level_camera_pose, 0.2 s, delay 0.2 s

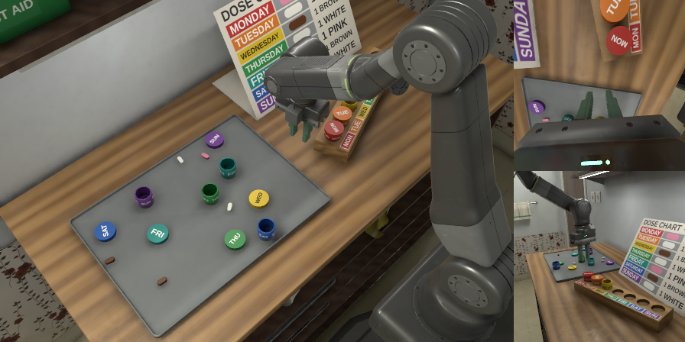R 86 906 758, 0 100 0, 82 0 -57, 23. Base. Camera 1856, -1 81 58, 100 2 0
R522726440500600500582500443023 B500500500

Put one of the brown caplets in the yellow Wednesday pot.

R503727420500600500578500437023
